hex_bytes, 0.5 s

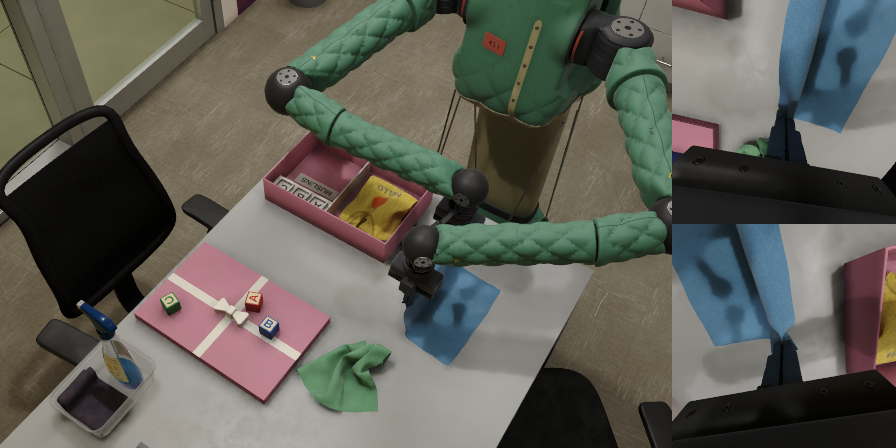R 297 1460 1083, -5 100 3, -83 -6 56, 2. L 182 1448 913, -5 100 3, 83 5 -56, 2. Base. Camera 2324, 1 79 61, 100 -1 0

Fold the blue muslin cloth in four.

85066D8126C6800801FFF7BA9A481C9567FA7FBFFF800800800
